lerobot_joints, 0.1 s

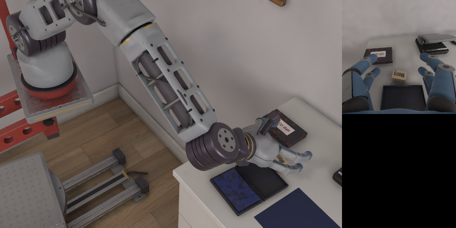R joints 72 49 78 72 63 -29, 732 -621 76, 86 7 -50, 8 -100 0, 93, tips 18 -55 147, 18 54 147, -18 54 147, -18 -54 147. Torso joints 315. Base. Camera 243 -1018 762, 31 63 -71, 90 -44 0
{"j1.pos": 72.2, "j2.pos": 48.6, "j3.pos": 78.2, "j4.pos": 71.7, "j5.pos": 62.5, "j6.pos": -29.0, "grip.pos": 74, "thumb_x.pos": 18.4, "thumb_y.pos": -55.0, "thumb_z.pos": 146.7, "index_x.pos": 18.4, "index_y.pos": 53.8, "index_z.pos": 146.8, "middle_x.pos": -18.4, "middle_y.pos": 54.0, "middle_z.pos": 147.1, "ring_x.pos": -18.4, "ring_y.pos": -54.2, "ring_z.pos": 147.0, "t1.pos": 314.7, "forward.pos": 0.0, "left.pos": 0.0, "turn_left.pos": 0.0}

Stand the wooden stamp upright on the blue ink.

{"j1.pos": 72.1, "j2.pos": 49.5, "j3.pos": 79.1, "j4.pos": 72.9, "j5.pos": 61.5, "j6.pos": -30.7, "grip.pos": 62, "thumb_x.pos": 18.4, "thumb_y.pos": -49.6, "thumb_z.pos": 146.7, "index_x.pos": 18.4, "index_y.pos": 42.7, "index_z.pos": 146.8, "middle_x.pos": -18.4, "middle_y.pos": 43.0, "middle_z.pos": 147.0, "ring_x.pos": -18.4, "ring_y.pos": -43.1, "ring_z.pos": 147.0, "t1.pos": 314.7, "forward.pos": -0.3, "left.pos": 0.0, "turn_left.pos": 0.0}
